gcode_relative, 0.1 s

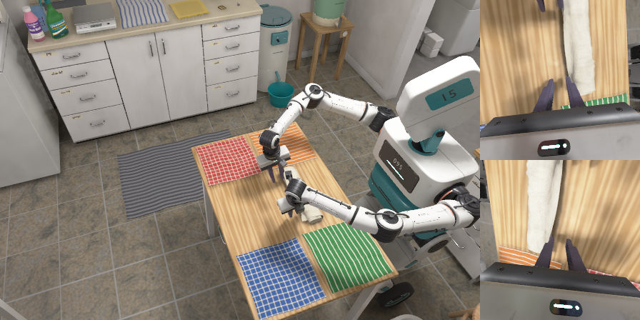R 504 -245 849, -22 0 -98, 98 0 -22, 30. L 511 -60 850, -21 -22 -95, -98 0 22, 30. Base. Camera 1000 630 2077, -23 -62 -75, -94 34 1

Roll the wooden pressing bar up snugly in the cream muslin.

T1 G91 G1 X-0.6 Y0.0 Z10.8 A0.2 B-1.9 C0.1 S41.6
T2 G91 G1 X0.5 Y1.9 Z11.0 A0.8 B-2.1 C0.0 S42.0
